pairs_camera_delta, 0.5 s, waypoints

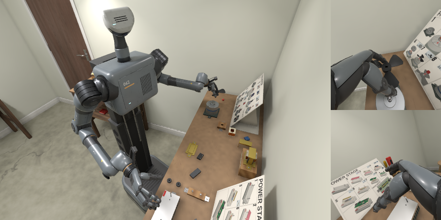R -28 332 691, 94 34 9, -8 44 -90, 96, tips 17 -13 122, 29 106 123, 6 107 125, -18 107 121. L 397 -138 1310, 51 77 38, -28 57 -77, 54, tips 17 2 124, 28 -93 126, 6 -45 63, -14 -43 56. Base. Camera 897, -7 -78 -62

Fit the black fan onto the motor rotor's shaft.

R: position x=+0 y=+0 z=+0 index index_x=+0 index_y=+0 index_z=+0 ring ring_x=+0 ring_y=+0 ring_z=+0 | L: position x=-15 y=+21 z=-17 rotation rx=+0.2 ry=-0.1 rz=+0.1 grip=-15 thumb thumb_x=+1 thumb_y=-11 thumb_z=+1 index index_x=-1 index_y=+10 index_z=+1 middle middle_x=+0 middle_y=+0 middle_z=+0 ring ring_x=+0 ring_y=+0 ring_z=+0
